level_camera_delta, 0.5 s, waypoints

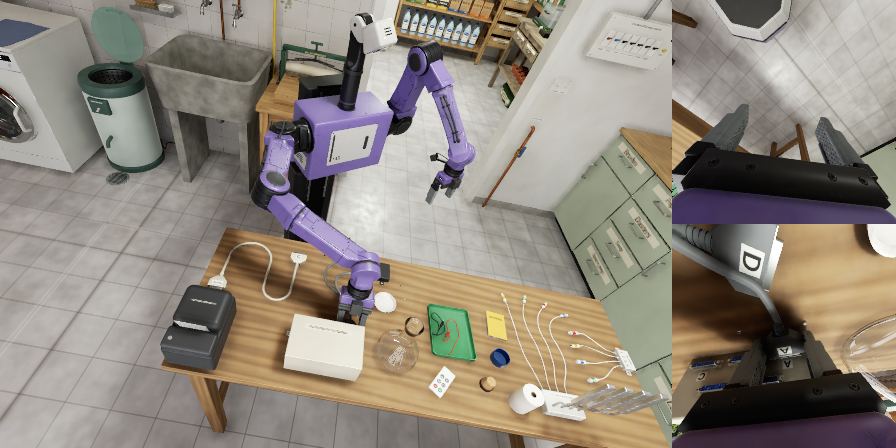R 185 921 467, -4 94 -35, 99 0 -12, 53. L 538 825 985, 0 100 0, 87 0 50, 94. Base. Camera 1790, 11 72 68, 99 -16 0

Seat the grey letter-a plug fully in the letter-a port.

R500500501501500500511 L500500501500500500500 B500500500
